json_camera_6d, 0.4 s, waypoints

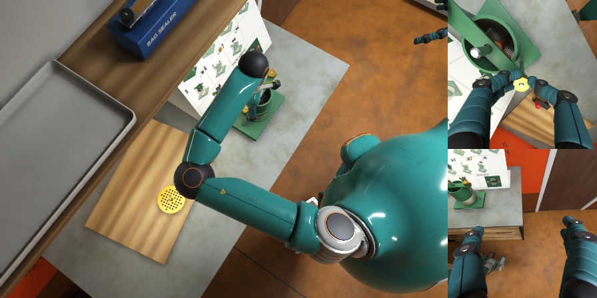R 574 -354 877, -58 -16 80, 56 -79 25, 126, tips 0 -75 146, 12 74 147, -12 74 147. L 75 -126 975, 2 30 95, 17 94 -30, 12, tips 0 16 144, 12 -8 143, -12 -19 146. Base. Camera 1048, -1 -30 -95
{"right": {"position": [0.574, -0.354, 0.877], "rotation": [-0.590, -0.593, -0.548, 0.561, -0.789, 0.249], "gripper": 0.126, "thumb": [0.000, -0.075, 0.146], "index": [0.012, 0.074, 0.147], "middle": [-0.012, 0.074, 0.147]}, "left": {"position": [0.075, -0.126, 0.975], "rotation": [0.985, -0.169, 0.032, 0.171, 0.939, -0.299], "gripper": 0.012, "thumb": [0.000, 0.016, 0.144], "index": [0.012, -0.008, 0.143], "middle": [-0.012, -0.019, 0.146]}, "base": [0.000, 0.000, 0.000]}

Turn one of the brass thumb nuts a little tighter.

{"right": {"position": [0.573, -0.354, 0.877], "rotation": [-0.591, -0.593, -0.547, 0.561, -0.789, 0.249], "gripper": 0.126, "thumb": [0.000, -0.075, 0.146], "index": [0.012, 0.074, 0.147], "middle": [-0.012, 0.074, 0.147]}, "left": {"position": [0.072, -0.127, 0.974], "rotation": [0.994, -0.111, 0.014, 0.110, 0.947, -0.300], "gripper": 0.009, "thumb": [0.000, 0.017, 0.144], "index": [0.012, -0.009, 0.143], "middle": [-0.012, -0.020, 0.146]}, "base": [0.000, 0.000, 0.000]}
